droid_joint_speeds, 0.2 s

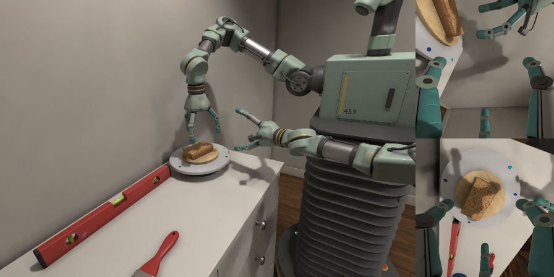R joints -2 124 -14 112 -84 76 95, 339 -507 161, 1 -2 -100, 25 97 -2, 123, tips 0 -70 147, 60 35 147, -60 35 147. L joints 75 -9 -100 99 -51 0 -33, 232 -364 157, -35 -93 -8, 31 -20 93, 142, tips 0 82 147, 72 -41 146, -71 -41 147. Torso joints 323. Camera 941 -25 471, -74 -54 -40, -56 82 -8

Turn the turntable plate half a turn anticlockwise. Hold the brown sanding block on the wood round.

done
